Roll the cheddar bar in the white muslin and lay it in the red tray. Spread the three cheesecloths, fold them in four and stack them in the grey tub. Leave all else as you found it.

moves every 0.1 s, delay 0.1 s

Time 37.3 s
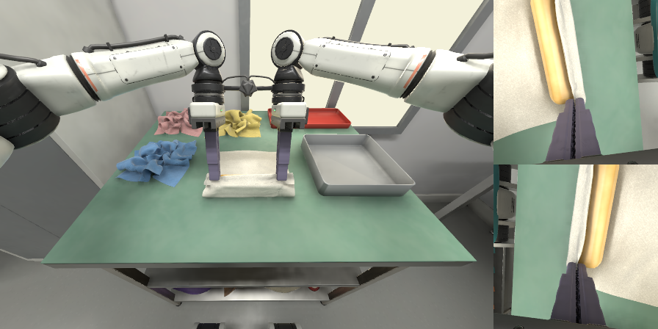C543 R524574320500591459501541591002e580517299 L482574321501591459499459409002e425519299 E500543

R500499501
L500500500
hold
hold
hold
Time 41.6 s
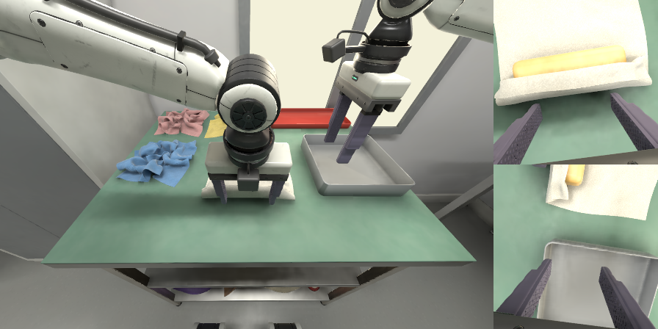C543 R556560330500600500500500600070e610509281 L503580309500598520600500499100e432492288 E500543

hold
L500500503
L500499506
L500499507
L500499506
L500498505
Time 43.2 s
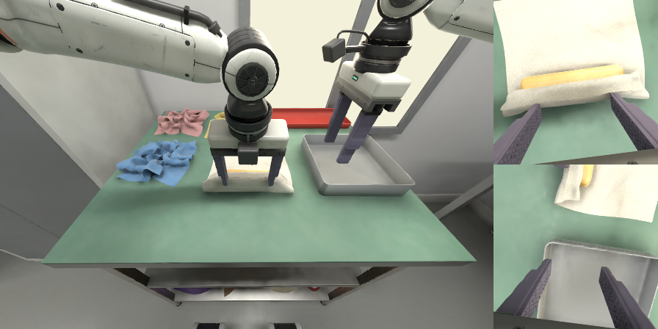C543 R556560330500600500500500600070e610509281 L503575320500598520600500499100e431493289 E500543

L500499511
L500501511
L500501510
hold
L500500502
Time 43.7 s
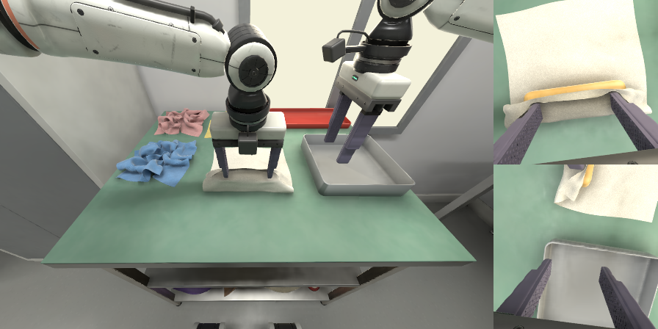C543 R556560330500600500500500600070e610508281 L503575325500598520600500499100e432494290 E500543

hold
hold
hold
hold
L500500503
L501499506
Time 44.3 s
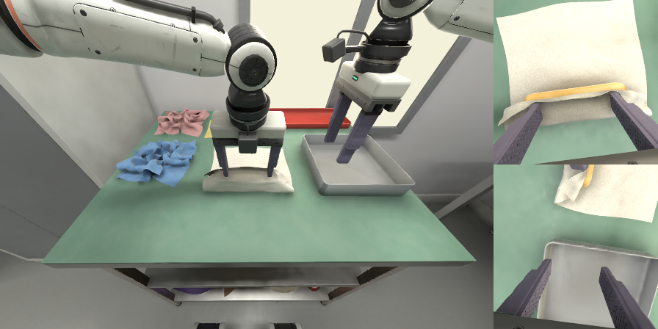C543 R556560330500600500500500600070e610509281 L503575326500598520600500499100e432494290 E500543

L501500508
L500500509
L499501507
L499502505
L500501502
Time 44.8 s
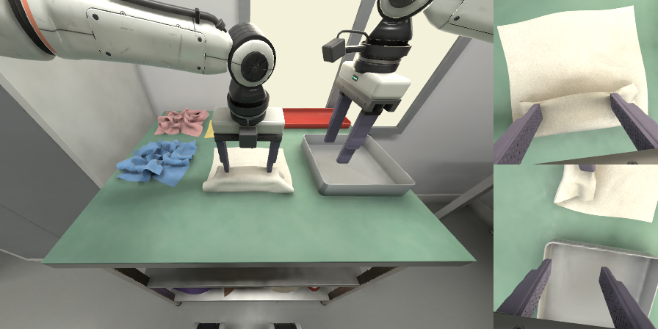C543 R556560330500600500500500600070e610509281 L503575329500598520600500499100e433496291 E500543

L500502500
L500502500
hold
hold
hold
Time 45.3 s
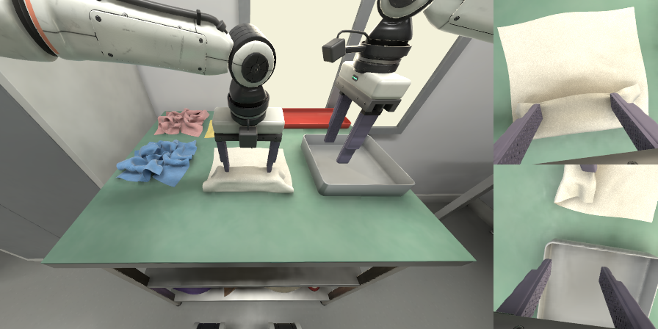C542 R556560330500600500500500600070e610509281 L503575330500598520600500499100e433496291 E500543

hold
hold
hold
hold
hold
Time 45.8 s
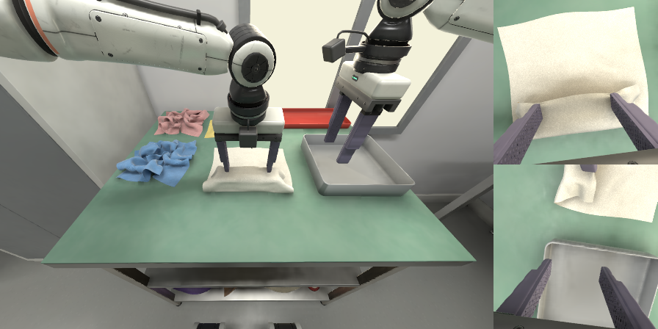C542 R556560330500600500500500600070e610509281 L503575330500598520600500499100e433496291 E500543

hold
hold
hold
L500502503
L500502506
L500502508
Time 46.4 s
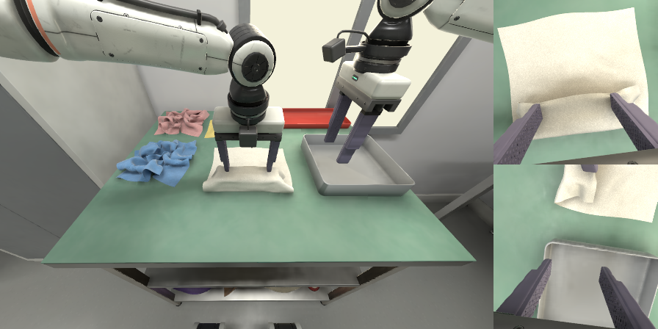C542 R556560330500600500500500600070e610509281 L503575331500598520600500499100e433497291 E500543

L500502509
L500503508
L500504509
L500505509
L500506508
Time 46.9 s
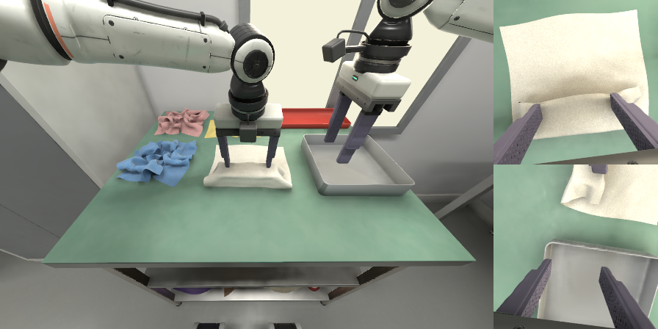C542 R556560330500600500500500600070e610509281 L503575335500598520600500499100e434498292 E500543

L500506506
R500501501
hold
hold
L500504499
L500503495e500496498
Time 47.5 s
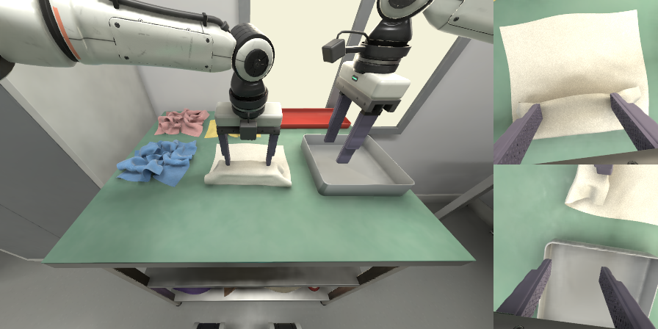C542 R556560330500600500500500600070e610509281 L503575336500598520600500499100e435499293 E500543

L500503491
L500503486
L500503485
L500503484
L500503484
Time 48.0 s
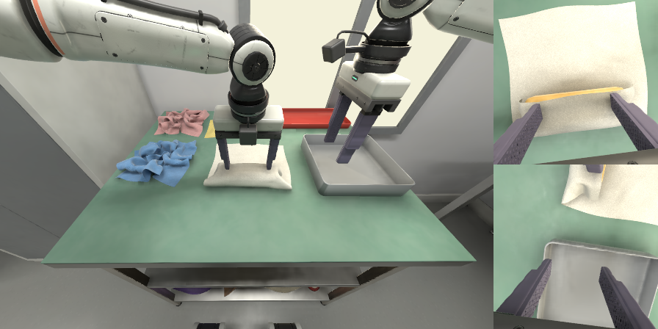C543 R556560330500600500500500600070e610509281 L503575331500598521600500499100e433496291 E500543

L500503484
L500503484
L500503484
L500503487
L500503490e500496497
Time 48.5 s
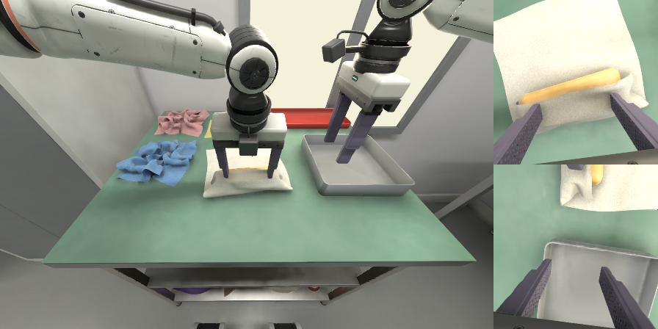C543 R556560330500600500500500600070e610509281 L503575324500598521600500499100e432494290 E500543

hold
hold
hold
hold
L500500502499495500500
L499497505499491500500
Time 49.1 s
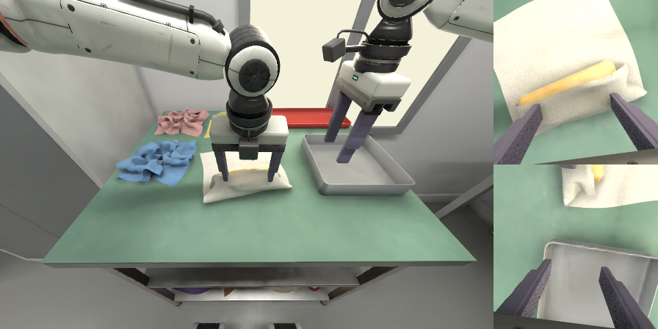C543 R556560330500600500500500600070e610509281 L503575322499598520600501500100e433493289 E500543

L499497508500489500500
L498499508500489500500
L497500508500489500500
L496501508500490499500
L496502506501494500500
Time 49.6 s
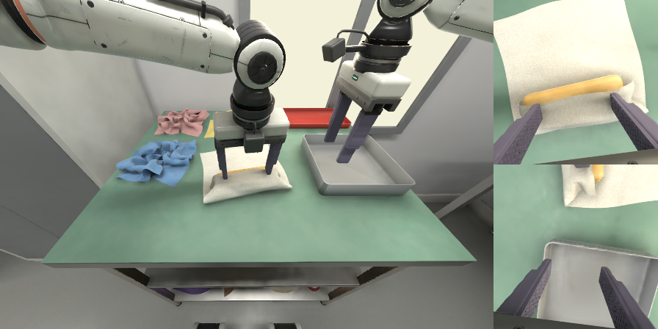C543 R556560330500600500500500600070e610508281 L502574326495598519598501520100e435493289 E500543

L498503504501498500500
L499502505
L498502507
L498502509
L498501508
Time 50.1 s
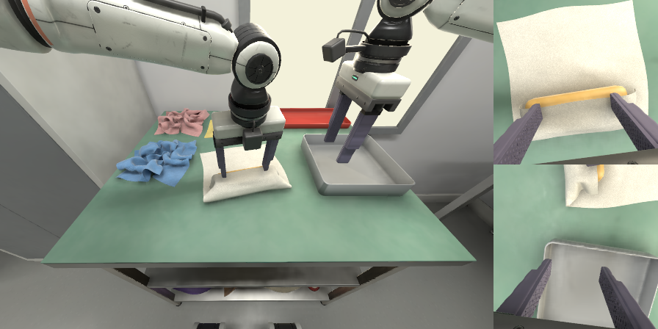C542 R556560330500600500500500600070e610509281 L501575329495598520597500523100e435494290 E500543

L498500506
L499497505
L499489503
L500483501
L500487501
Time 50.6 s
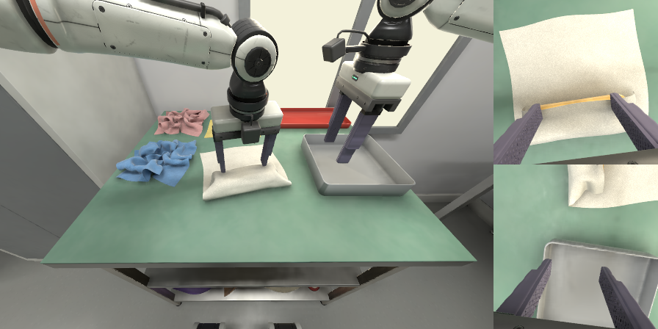C543 R556560330500600500500500600070e610508281 L500572331495598519597501523100e435493290 E500543

hold
L500500500
hold
L500500500500500500497
R499500504 L498500501499502500500e500498499
R498500509500499500496 L496499502499505501500
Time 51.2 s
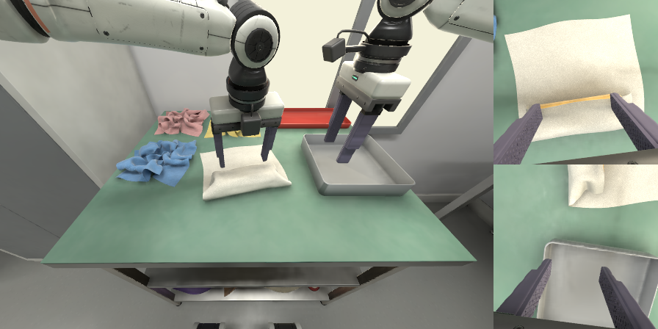C543 R556560330500600500500500600070e610508281 L500570332495598519597501523100e435493289 E500543

R497501515500498500500 L493499504499508501500
R495501519500498500494 L491499505498511501494
R493501523500498500500 L489499506498514501500
R492501525501498500494 L488499507498516502494
R491502524501497500500e480498512 L488499508497516502500
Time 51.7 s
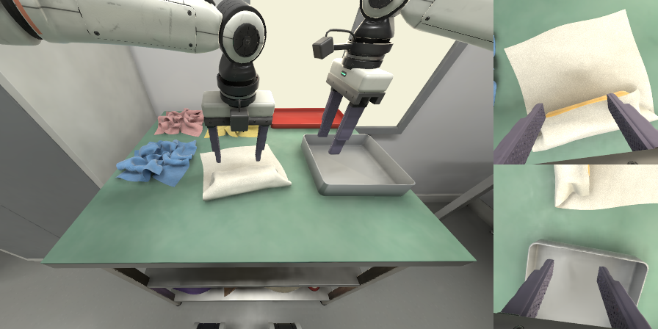C543 R554560339500600499497501600064e604509286 L496569334496598518600503506091e431494290 E500543

R490503523500497500497e478498512 L488499508497516502494
R489502521501497500500 L489500508498516502500
R488503519501497500496 L489500508498516502494
R487503517501498500500 L489500508498516502500
R487503516500498500497 L489499509498516502494
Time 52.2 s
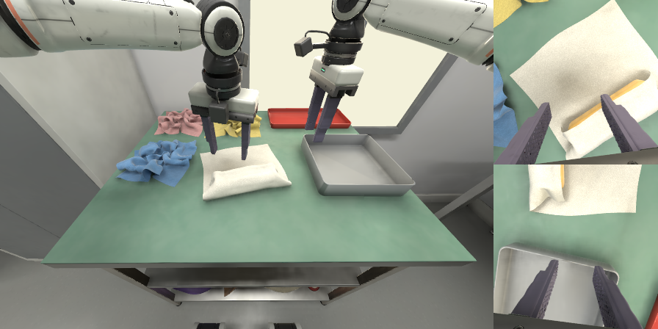C543 R547562352500600500491500600051e590509293 L489569338498599513596506472073e425499291 E500543

R486503513501497500500 L489500508497516502500e497504501
R484504511501497500496 L490501508497516502494
R482505509500497500500 L490500509498516501500
R480507508500497501497 L490500510498517501494
R478508508500498501500 L490502511498517501500
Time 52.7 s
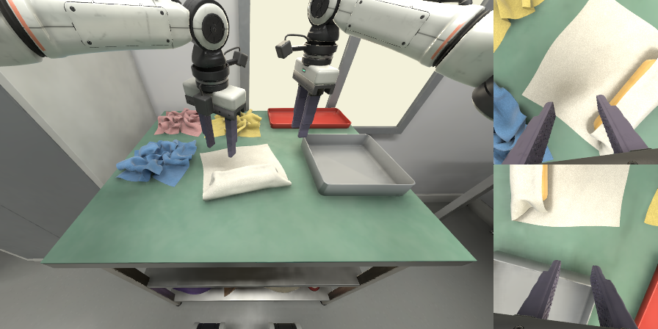C543 R540564358500600499486501599044e581511297 L484569343498600510584507447061e424501292 E500543

R477509508500498501497 L490503512498516501494
R475510507501497501500 L489504513498516500500
R476511506501497501496 L489505514498516500494
R477512506500497501500e477504503 L489506513499516501500
R479513506 L490508512499517501496
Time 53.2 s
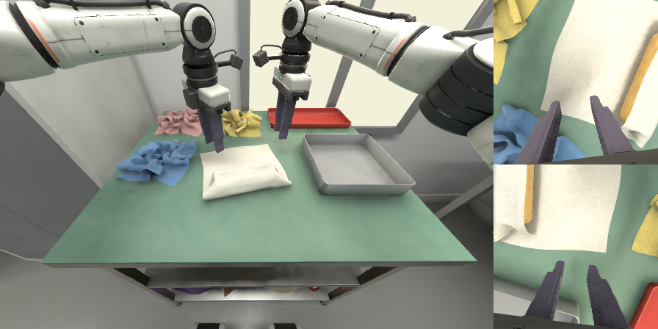C543 R526569362498600499481500598034e566515300 L477571350500600505561504421043e423508295 E500543

R482512505501498500500 L492509512498517500500
R485514505501498500500 L493510511498516500495e505507504
R487517505 L494511508498516501500
R489519504500499500497 L495513506498516501500
R491519504500500500497 L498515504499513500500
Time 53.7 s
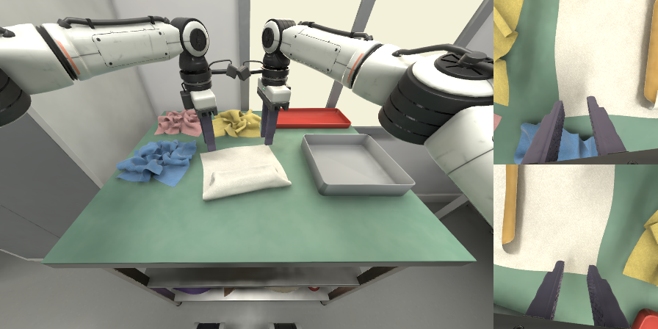C543 R517578364498600499477500597034e557520301 L473576355500600501534501406034e425513297 E500543

R493518503 L499516501500509500500
R496514502 L499517500500505500500
R497510502 L500518500500501500497
R499507501 L500514500500500500497
R500506500 L500508500500500500497
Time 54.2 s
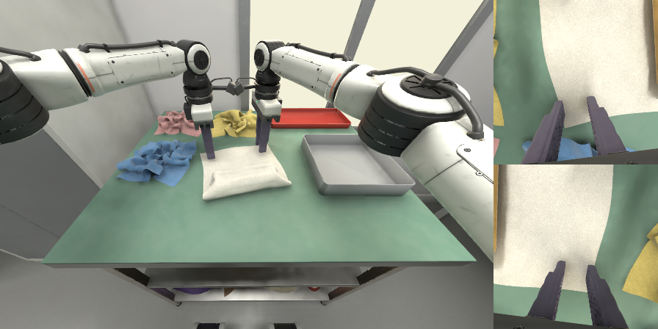C543 R514586365497600499478500597031e554524301 L473585356500600500523500403034e424517298 E500543

L500503500500500500497
hold
hold
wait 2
R500501500500500500494 L500502500500500500494
R500502500
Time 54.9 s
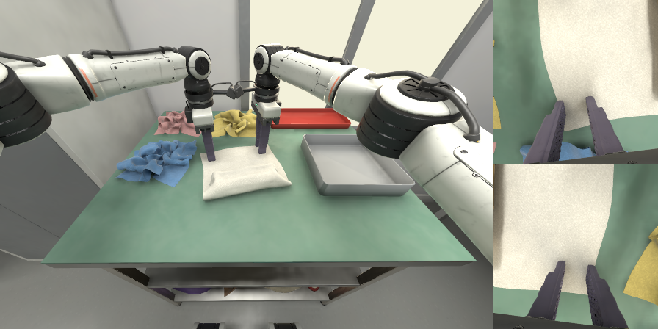C542 R514586366498600500478500597031e554524302 L473586356500600500522500403025e424518298 E500543

hold
hold
R500502500500500501494 L500502499499499500494
R500502498 L501502498
R501502497499500500494 L501502497500500500494
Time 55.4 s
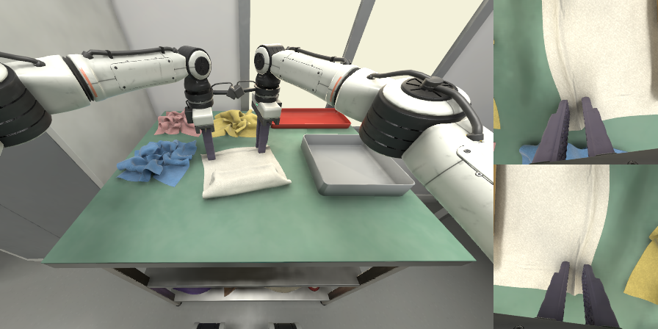C542 R514586365497600500478499597019e555524302 L473586356500600500523500403019e424518298 E500543

R501502497 L501502497
R500502497500500500495 L500502497500500500495
R501502497 L500502496
R501502497500500500497 L500502496499500500497
R501502496 L501502495e499497499
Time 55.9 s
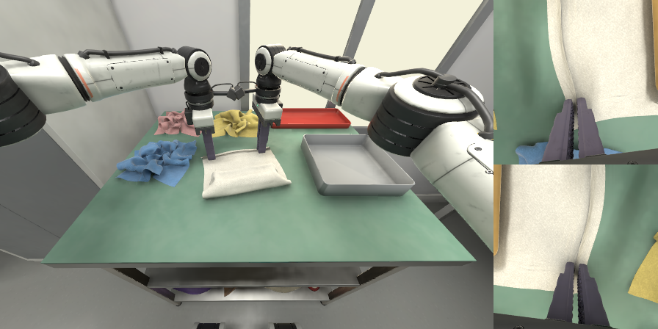C542 R514586364497600500478499597002e559523302 L473586354500600501522501403002e423517298 E500543

R501502496 L501502495
hold
R500502499499500500497 L499502499500500500497
hold
hold
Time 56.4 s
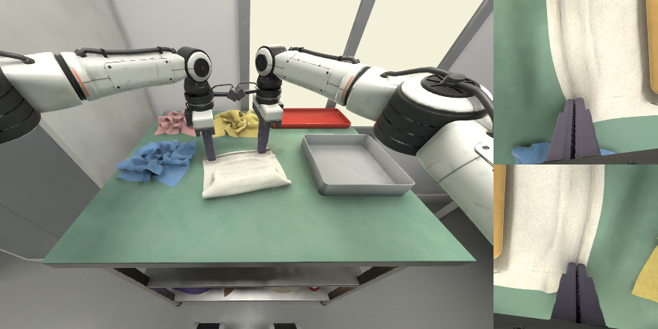C542 R515586363497600500478500597002e560523302 L473586353501600501522501402002e422516297 E500543

R500498499500500500504 L500498499500499501504
R501492498501500499500 L500493498
R502485497502500498500 L501485496501500500500
R502480495502500498500e507485496 L501480494502500500500
R502476492503500500500e514481496 L501476491503500501500
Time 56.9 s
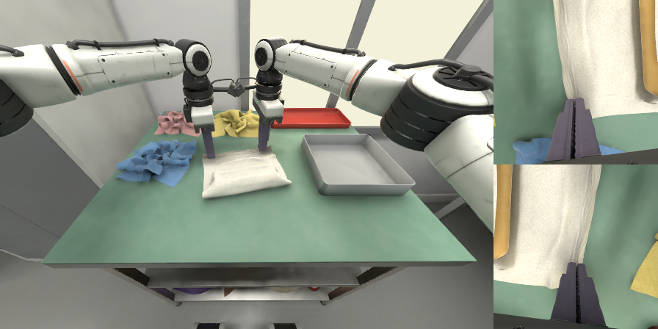C543 R515581361499600502478498597002e563519301 L474581351500600502523502403002e421513296 E500543

R502474489505500501500 L502474489504500501500
R503474486505500501500 L503474486505500501500
R504476484505500501500 L504476484505500502500
R505478482505500501500 L504478482505500502500e493481489
R505480480505500501500 L505480480506500501500
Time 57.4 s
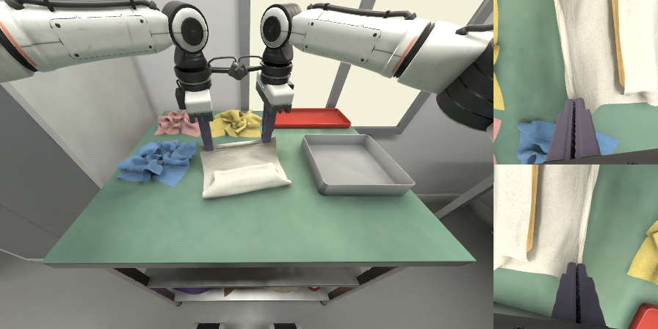C543 R517568353497599513478487597002e576510297 L476567343497599512522512403002e417504291 E500543

R505484478506500502500 L505484478506500501500
R505489476506500502500 L505489477506500502500
R506491474506499502500e526490487 L506491475506500502500
R506493474506499501500e524490486 L506493473507500502500
R506498473506500501500e524494486 L506498473507500502500
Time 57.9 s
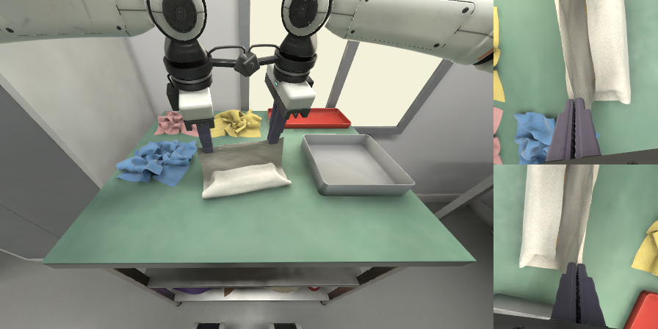C543 R520561340494597525478474594002e591504291 L479561330494597525522526406002e413497285 E500543

R506502474507500502500 L506502474507500502500
R506507475507500502500 L506506475507500501500e500489493
R506510475508500502500 L505510476507500501500
R505515478508500502500 L504515478508500502500
R505519481508500501500 L505519481508500502500
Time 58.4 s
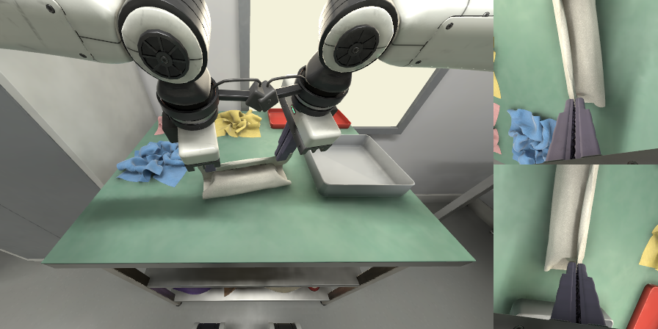C542 R523565327490591540479459589002e603505284 L482565317491591540521541411002e414492282 E500543

R504519486508500501500 L504519485508500502500
R502517490507500502500 L502517490507500502500
R501514494505500501500 L501513494505500502500
R501510497504500501500 L501509497504500501500
R500505499 L500505499
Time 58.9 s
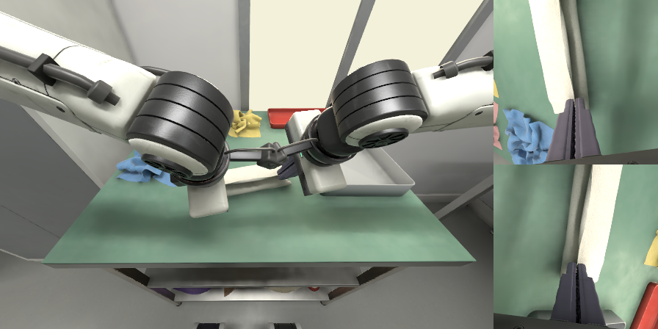C543 R524573322488585551481448583002e607508283 L483573312488585551519552417002e420490284 E500543

hold
R500500500
hold
R501500499 L500500499
R501503497504500500500 L500503497504500501500
R502506495508500501500 L501506495508500502500
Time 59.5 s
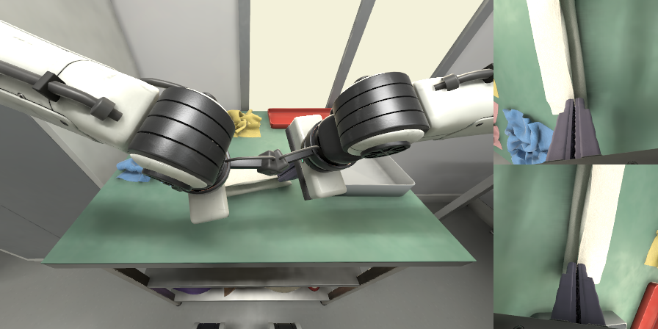C543 R525574321488585551481447583002e607508283 L483574312488585551520553417002e420491284 E500543

R502508495509500502500 L501508494509500503500e523493501
R501508495508500502500e502503500 L501508495508500502500e524494501
R500506496506500502500 L500506497506500501500
R500503498505500501500 L500503498504500501500
L500501499502500501500
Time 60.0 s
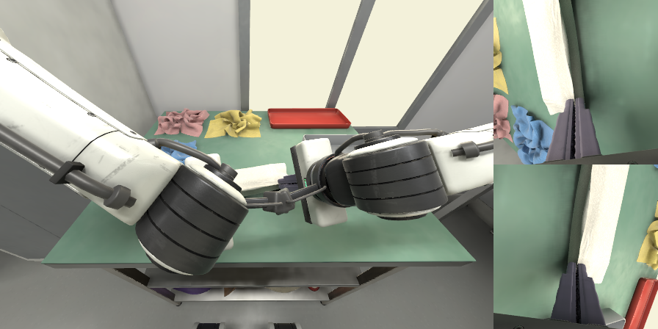C543 R525578319485575564483434574002e608511283 L484578309486576564517565426002e432488285 E500543

hold
L500500500
hold
R500500500500500500516 L500500500500500500516
hold
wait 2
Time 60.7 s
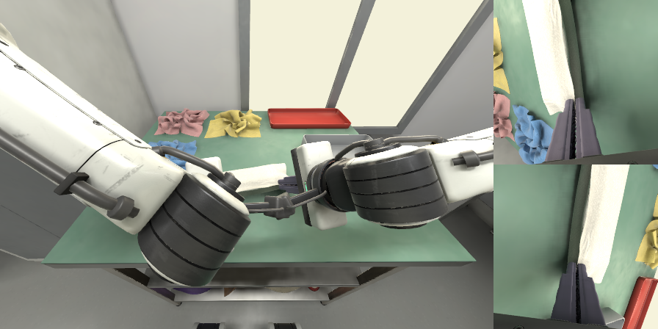C543 R525578319485575564483434573006e608511283 L484578309485575564517566427012e432488285 E500543

hold
hold
R500499499 L501500499
R501497495498500500500 L501497495498500499500
R502494491495500499500 L502494491495500499500
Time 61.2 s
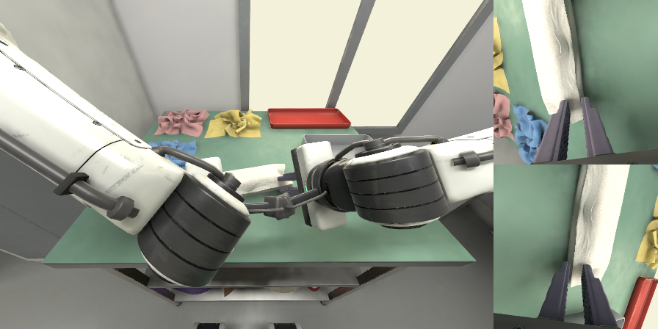C543 R525578319485575564483434573018e608511283 L484578309485575564517566427018e432488285 E500543

R503488491492500498500 L502488490492500498500
R503482492489500497500 L502482492489499498500
R501478495486500497500 L501479495486500497500
R500479498486500497500 L500479498486500497500
R499487499491500498500 L499487500491500498500
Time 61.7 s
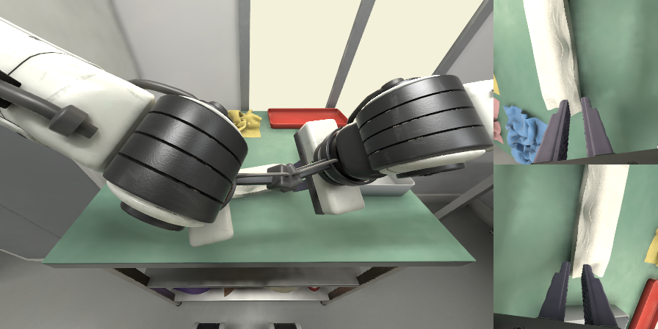C542 R526569315489587548480451585018e608504280 L485569305489587548520549415018e420488282 E500543

hold
hold
hold
R498499504497500499507 L491499498497501499504
R496498508494500498522 L480496496493502498510
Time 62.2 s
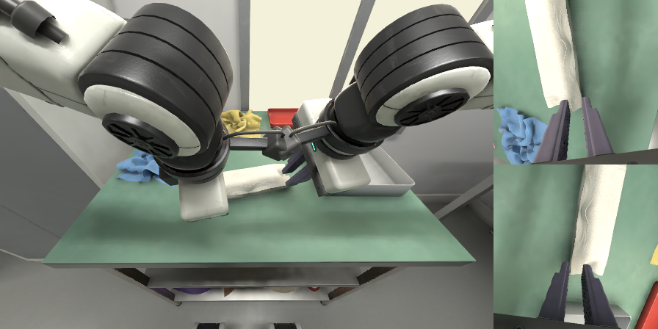C543 R526567314490589544480455587018e608504280 L484567305490590543520544413018e419488282 E500543

R492497511492500498500 L468495495489504498500
R489497512490500498534 L460494494487505498513e448519479
R485499513488500497500e475496514 L455493495487505498500
R482500512488500497510 L454493496488506499503
R479501511489500498500 L454494498488506500500
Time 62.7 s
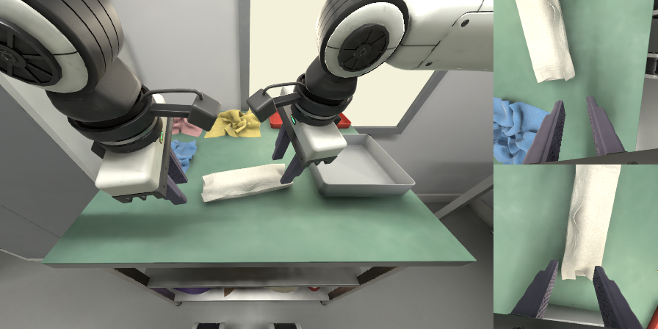C543 R521565320494596527478472593052e599503286 L467563302497597525515526405032e395497273 E500543

R475504510489500498510 L455495500489506500503
R471506510489500497500 L454496501490506500500
R468506509490500497504 L455496501490506500500
R472506506492500498500 L464497502492505500500e487510485
R479505504494500499500 L475498502495504500500
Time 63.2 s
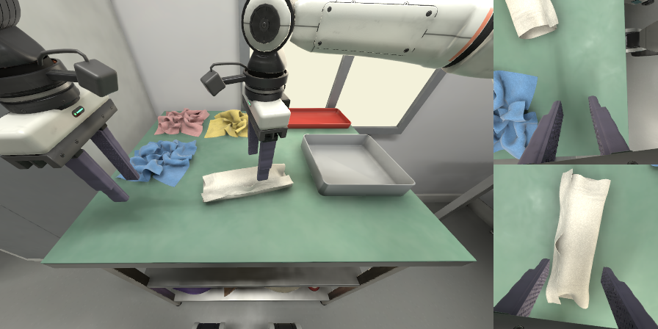C543 R507567325499600506477494597076e578505295 L442561302500600505504505400038e379510261 E500543

R490503503 L487498501498502501500
hold
R500500500 L500500501
hold
hold
